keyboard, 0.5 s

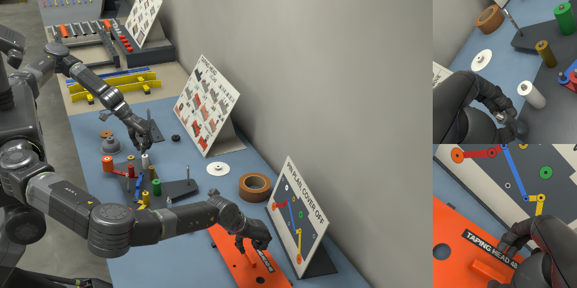R 108 990 915, 0 100 0, 93 0 38, 38, tips 15 20 124, 24 73 125, 6 73 125, -10 40 66, -21 39 60. L -283 981 1417, 5 100 -5, -95 6 30, 6, tips 15 -36 124, 24 -57 126, 6 -58 125, -10 -37 59, -22 -42 51. Base. Camera 1063, 0 56 83, 100 -1 0

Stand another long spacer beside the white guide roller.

L> r26 w1 q1 z9 thumb 0 12 2 index 1 -8 2 middle 0 -7 2
